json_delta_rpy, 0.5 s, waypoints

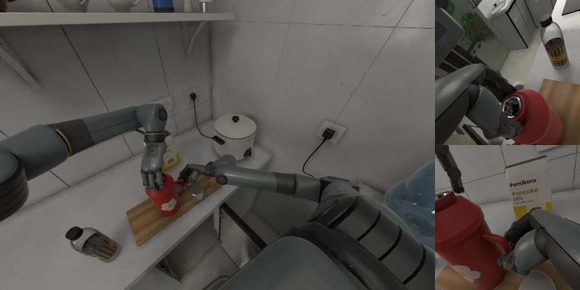R 512 -98 119, -10 78 -61, 99 12 -1, 15, tips 17 31 124, 25 62 125, 6 62 125, -14 62 121. L 502 -15 239, 0 0 -100, 88 -47 0, 57, tips 16 -11 123, 27 -83 124, 6 -84 125, -16 -83 121. Base. Camera 122 -43 677, 64 -38 -67, -51 -86 0

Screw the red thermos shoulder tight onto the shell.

{"right": {"position": {"x": -0.4, "y": -0.2, "z": -0.1}, "thumb": {"thumb_x": 0.1, "thumb_y": -0.1, "thumb_z": 0.0}, "index": {"index_x": 0.3, "index_y": -0.3, "index_z": 0.2}, "middle": {"middle_x": 0.0, "middle_y": 0.1, "middle_z": -0.1}, "ring": {"ring_x": -0.4, "ring_y": -0.1, "ring_z": 0.0}}, "left": {"position": {"x": 0.6, "y": 1.5, "z": -4.1}, "rotation": {"roll": -0.1, "pitch": 0.3, "yaw": 60.2}, "thumb": {"thumb_x": 0.1, "thumb_y": -0.3, "thumb_z": 0.0}, "index": {"index_x": -0.1, "index_y": -0.2, "index_z": 0.0}, "middle": {"middle_x": 0.0, "middle_y": -0.5, "middle_z": 0.0}, "ring": {"ring_x": 0.5, "ring_y": 0.0, "ring_z": 0.0}}}
